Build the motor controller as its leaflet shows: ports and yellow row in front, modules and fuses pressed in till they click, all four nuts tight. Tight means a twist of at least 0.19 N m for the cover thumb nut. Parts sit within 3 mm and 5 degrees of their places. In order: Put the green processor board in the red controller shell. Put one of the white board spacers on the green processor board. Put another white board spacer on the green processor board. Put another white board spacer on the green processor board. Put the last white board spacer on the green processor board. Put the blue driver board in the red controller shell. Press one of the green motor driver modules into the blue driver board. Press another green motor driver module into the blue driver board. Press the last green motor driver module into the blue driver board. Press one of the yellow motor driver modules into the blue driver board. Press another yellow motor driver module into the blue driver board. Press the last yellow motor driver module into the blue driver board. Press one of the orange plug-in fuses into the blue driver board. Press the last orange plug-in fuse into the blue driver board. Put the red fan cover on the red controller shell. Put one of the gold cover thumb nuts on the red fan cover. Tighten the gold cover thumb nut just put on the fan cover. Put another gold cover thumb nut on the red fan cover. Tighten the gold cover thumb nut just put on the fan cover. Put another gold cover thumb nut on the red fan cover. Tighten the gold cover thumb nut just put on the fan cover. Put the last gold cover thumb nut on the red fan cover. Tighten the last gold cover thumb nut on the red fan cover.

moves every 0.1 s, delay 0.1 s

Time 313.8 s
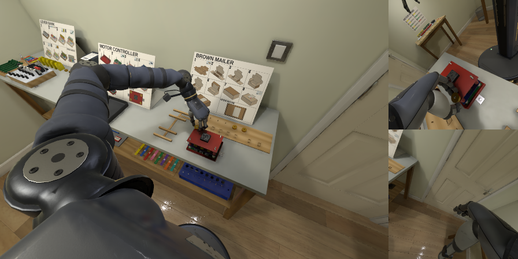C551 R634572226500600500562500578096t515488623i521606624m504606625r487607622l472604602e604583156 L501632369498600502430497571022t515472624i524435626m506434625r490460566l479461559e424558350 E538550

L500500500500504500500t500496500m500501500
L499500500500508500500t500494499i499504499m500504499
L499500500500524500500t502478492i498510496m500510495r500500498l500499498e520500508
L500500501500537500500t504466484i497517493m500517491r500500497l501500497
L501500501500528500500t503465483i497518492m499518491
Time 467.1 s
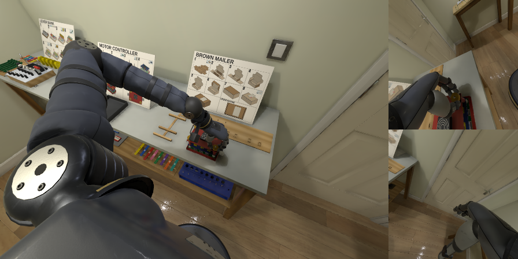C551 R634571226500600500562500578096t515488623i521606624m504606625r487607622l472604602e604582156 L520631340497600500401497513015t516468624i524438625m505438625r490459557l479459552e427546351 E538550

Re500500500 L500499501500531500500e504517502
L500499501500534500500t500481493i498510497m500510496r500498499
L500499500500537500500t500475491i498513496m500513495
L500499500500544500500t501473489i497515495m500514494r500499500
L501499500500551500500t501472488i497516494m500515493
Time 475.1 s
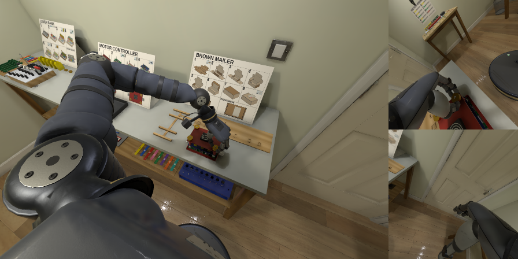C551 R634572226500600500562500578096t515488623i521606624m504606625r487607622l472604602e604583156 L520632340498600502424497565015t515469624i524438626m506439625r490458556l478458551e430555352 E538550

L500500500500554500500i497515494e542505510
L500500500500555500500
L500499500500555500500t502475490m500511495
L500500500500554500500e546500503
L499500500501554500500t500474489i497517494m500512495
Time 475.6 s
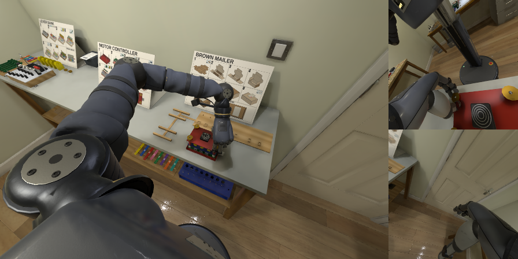C551 R634571226500600500562500578096t515488623i521606624m504606625r487607622l472604602e604582156 L520631340501600502511498599015t517469624i525437625m506440624r490457556l478458551e450559356 E538550

L499499500501555501500t498473488i496518493e541490499
L499499500501548501500t496473488i496519493
L498499501500528501500
L497499502500510500500t492474489m501509496
L497499502
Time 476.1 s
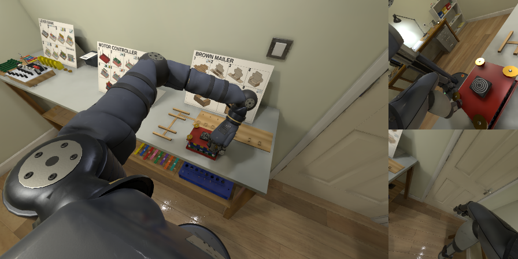C551 R634570226500600500562500578096t515488623i521606624m504606625r487607622l472604602e604581156 L521630340502600501575498566014t522468623i524436626m505442624r490457556l478458551e468555357 E538550

L498499502t490476490m501507496
L498499502501506500500t489477491i498518494m501507497
L498500502501523500500t488478491m501506497
L498500502501534500500t487479491
L498499502501524500500i497516494m501505497
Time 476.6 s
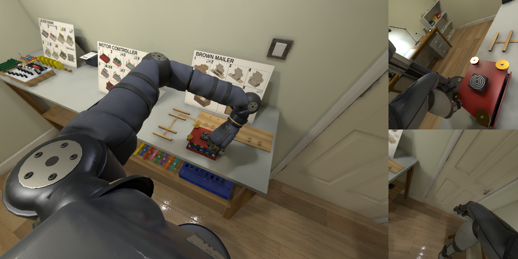C551 R634570226500600500562500578096t515488623i521606624m504606625r487607622l472604602e605581156 L521630339502600501588498548015t521469624i525436626m505442624r490457556l478458551e470555356 E538550

Lt494482493m501503498
Lt505490498i496519494m500504499
L500500506t511494500i498514497m500506498
Li498512497m500505498
Lt510502501i499506497m500499499r500501502l500501501
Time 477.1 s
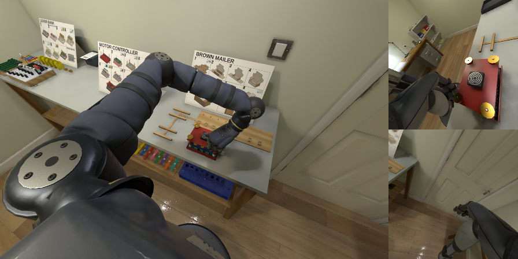C550 R634570226500600500562500578096t515488623i521606624m504606625r487607622l472604602e605581157 L521630339502600500594498535000t506455619i524438626m506445624r490457556l478458551e473555356 E538550

Lt507514505i499497499m500490501r500502507l501501503
Lt506520505i500493499m500486501r500502506l501502507
Lt507523506i500492500m500487502
Lt509525506m500493501r500500502
Lt511519503i500498500r500500502l500500502
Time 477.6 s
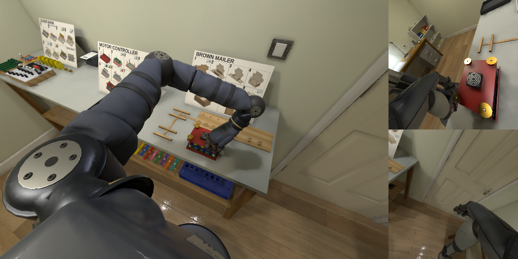C551 R634570226500600500562500578096t515488623i521606624m504606625r487607622l472604602e605581156 L521629340502600501594497535026t511472624i524431625m506430625r490460562l479461557e473554356 E538550

Lt504504501r500500502l500500502
Lt501497500r500500502
Lt498494499r500500502
hold
hold
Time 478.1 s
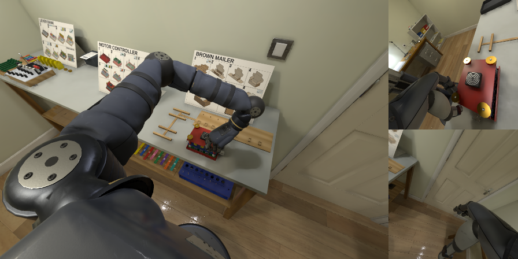C551 R634570226500600500562500578096t515488623i521606624m504606625r487607622l472604602e605581156 L521630340503600501593497535033t516478625i524430625m506430625r490460565l479461560e473555356 E538550

Lt499499500
hold
L500496500
L500486500e498489501
L500474500e496484501
L500460500e493480501
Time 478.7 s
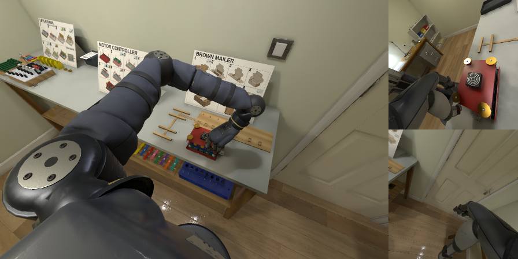C551 R634570226500600500562500578096t515488623i521606624m504606625r487607622l472604602e605581156 L521627340503600501593497536031t515476624i524430625m506430625r490460566l479461560e472553356 E538550

L500452500e494475500
L499450500e495466498
L500453500e497464496
L500463500e498473496
L500476500e500480496
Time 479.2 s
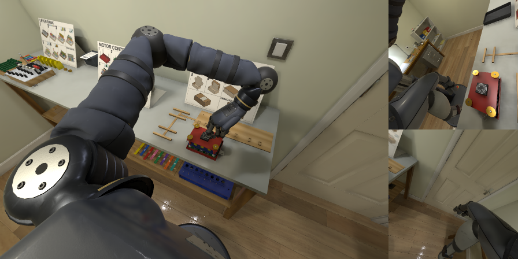C551 R634570226500600500562500578096t515488623i521606624m504606625r487607622l472604602e605581156 L521604340503600501593497536031t515476624i524430625m506430625r490460566l479461560e470538355 E538550

L500489500
hold
hold
hold
hold
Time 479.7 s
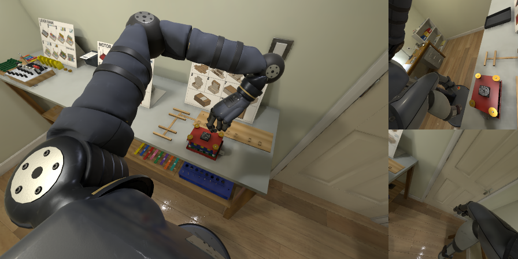C551 R634570226500600500562500578096t515488623i521606624m504606625r487607622l472604602e605581156 L521597340503600501593497535031t515476624i524430625m506430625r490460566l479461560e469533354 E538550

hold
hold
hold
hold
hold
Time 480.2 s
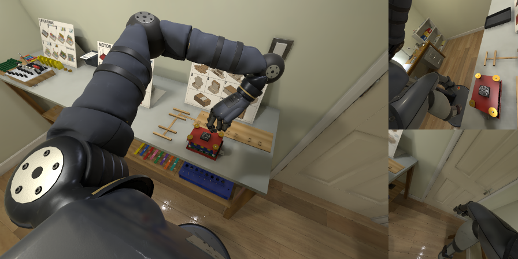C551 R634570226500600500562500578096t515488623i521606624m504606625r487607622l472604602e605581156 L521597340503600501593497536031t515476624i524430625m506430625r490460566l479461560e470533354 E538550

done
